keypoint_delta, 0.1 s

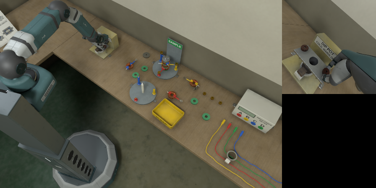R -321 1190 1152, -6 100 4, 49 0 87, 11, tips 17 29 124, 15 64 126, 6 45 63. Base. Camera 1279, -4 85 52, 100 5 0

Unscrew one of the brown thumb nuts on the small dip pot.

R488500505529500499514500482t499517495i503480493m500500500 B500500500
